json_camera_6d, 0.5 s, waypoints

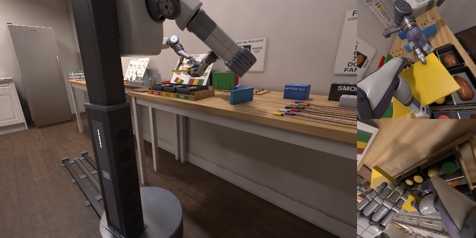R 68 -310 1159, -86 -12 50, 4 95 30, 0, tips 16 39 123, 24 52 125, 6 51 125, -10 43 56, -22 42 51. L 51 -326 1218, -1 99 16, -86 -9 50, 96, tips 15 24 116, 21 -118 117, 4 -118 118, -12 -118 114, -28 -115 95. Base. Camera 1069, -4 -95 -30
{"right": {"position": [0.068, -0.310, 1.159], "rotation": [0.510, -0.279, 0.814, 0.039, 0.952, 0.302], "gripper": 0.000, "thumb": [0.016, 0.039, 0.123], "index": [0.024, 0.052, 0.125], "middle": [0.006, 0.051, 0.125], "ring": [-0.010, 0.043, 0.056], "little": [-0.022, 0.042, 0.051]}, "left": {"position": [0.051, -0.326, 1.218], "rotation": [-0.503, 0.131, -0.854, -0.864, -0.088, 0.495], "gripper": 0.096, "thumb": [0.015, 0.024, 0.116], "index": [0.021, -0.118, 0.117], "middle": [0.004, -0.118, 0.118], "ring": [-0.012, -0.118, 0.114], "little": [-0.028, -0.115, 0.095]}, "base": [0.000, 0.000, 0.000]}

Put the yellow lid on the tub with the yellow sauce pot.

{"right": {"position": [0.068, -0.310, 1.159], "rotation": [0.510, -0.280, 0.814, 0.039, 0.952, 0.303], "gripper": 0.000, "thumb": [0.023, 0.083, 0.094], "index": [0.018, 0.030, 0.113], "middle": [0.003, 0.026, 0.108], "ring": [-0.010, 0.043, 0.056], "little": [-0.022, 0.042, 0.051]}, "left": {"position": [0.051, -0.322, 1.219], "rotation": [-0.503, 0.133, -0.854, -0.864, -0.088, 0.495], "gripper": 0.096, "thumb": [0.015, 0.020, 0.119], "index": [0.021, -0.111, 0.121], "middle": [0.004, -0.113, 0.122], "ring": [-0.012, -0.114, 0.117], "little": [-0.028, -0.110, 0.099]}, "base": [0.000, 0.000, 0.000]}
